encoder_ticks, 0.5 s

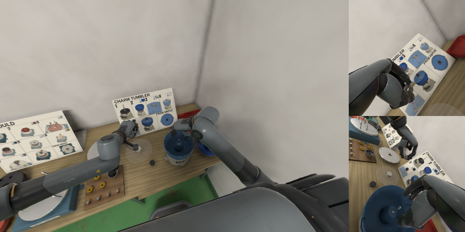R joints -3 30 -21 136 34 -81 -6, 432 -130 240, 0 -1 -100, 69 72 -1, 47, tips 17 15 124, 26 78 125, 6 79 124, -13 40 67. L joints 34 64 -73 121 -11 -48 86, 535 106 222, 33 -8 -94, -90 28 -34, 14, tips 17 -30 123, 25 -62 124, 6 -60 124, -13 -42 57. Torso joints 818. Base. Head -14 49. Camera 126 -19 770, 64 -16 -75, -25 -97 0
2012,2390,1805,3597,2433,1125,1980,47,17,15,124,26,78,125,6,79,124,-13,40,67,2436,2775,1217,3421,1928,1502,3027,14,17,-30,123,25,-62,124,6,-60,124,-13,-42,57,818,0,0,2048,1885,2601

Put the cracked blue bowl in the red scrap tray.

1991,2381,1767,3529,2397,1207,1952,46,17,15,124,26,78,125,6,79,124,-13,41,67,2437,2775,1217,3422,1928,1501,3027,0,18,-41,121,25,-57,123,6,-56,122,-13,-41,57,818,0,0,2048,1885,2601
